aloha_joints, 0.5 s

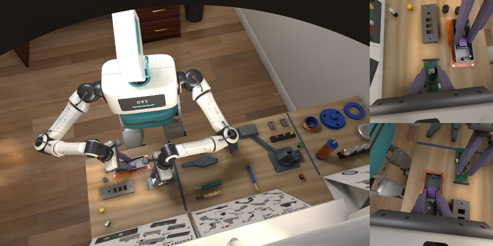R joints 51 49 -46 131 -90 92 -25, 328 -108 792, -5 42 -90, 99 12 0, 31. L joints 67 26 -63 109 -104 91 -3, 425 3 789, 8 -35 -93, -98 -20 -1, 38. Torso joints 203. Base. Camera 877 108 2062, -50 5 -86, 13 99 -2
[1.174, 0.454, -1.103, 1.911, -1.818, 1.581, -0.049, 0.30, 0.896, 0.860, -0.808, 2.278, -1.573, 1.602, -0.437, 0.24, 0.203, 0.000, 0.000, 0.000]

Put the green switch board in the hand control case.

[1.167, 0.455, -1.108, 1.912, -1.826, 1.573, -0.051, 0.00, 0.924, 0.853, -0.796, 2.277, -1.545, 1.622, -0.419, 0.22, 0.204, 0.000, 0.000, 0.000]
